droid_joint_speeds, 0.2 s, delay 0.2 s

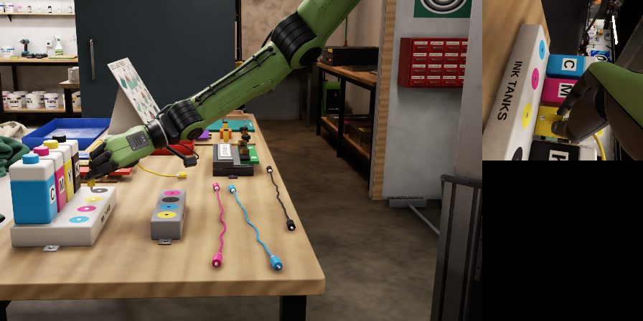R joints 0 41 45 16 -17, 456 -629 92, 42 -72 -55, 90 42 14, 3, tips 15 34 124, 16 58 125, 6 45 64, -10 42 56. Torso joints 935. Base. Camera 961 337 388, -67 -70 -24, -72 69 1

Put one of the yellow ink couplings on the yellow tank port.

[0.03, -0.01, -0.04, 0.01, -0.02, 0.99, 0.000, 0.000, 0.000, 0.000, 0.000, 0.000, 0.000, 0.000, 0.000, 0.000, 0.000, 0.000, 0.000, 0.000, 0.000, 0.00]
